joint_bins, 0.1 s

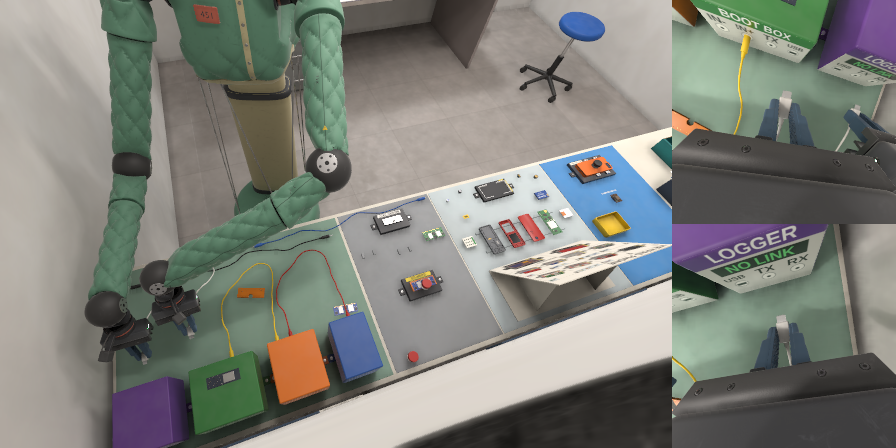R joints 31 14 -16 73 22 -76 -4, 958 -257 902, 38 11 -92, 26 -97 -1, 16. L joints 69 8 -96 70 -134 73 -86, 901 -123 949, 41 12 -90, 34 -94 3, 16. Torso joints 930. Base. Camera 1122 243 1949, -49 6 -87, 4 100 5

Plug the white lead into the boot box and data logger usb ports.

131 126 127 121 128 132 127 0 126 124 127 114 131 121 118 1 128 128 128 128
